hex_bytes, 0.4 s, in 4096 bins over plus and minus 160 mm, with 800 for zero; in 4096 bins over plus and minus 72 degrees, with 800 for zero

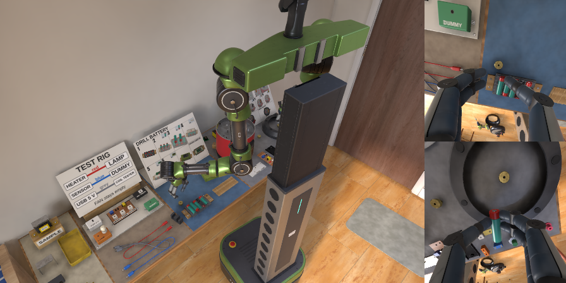R 448 1309 1614, 0 100 0, 92 0 38, 11, tips 0 -14 144, 12 14 146, -12 14 146. L -201 1292 1023, -10 100 -1, 69 7 72, 31, tips 0 24 145, 12 -24 147, -12 -23 147. Base. Camera 1409, -1 67 74, 100 2 0

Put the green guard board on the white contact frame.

80B8188118047FD800FFF8008008008008008008008008008018197F48047FE800C088008008008008008008008008009B53306A4
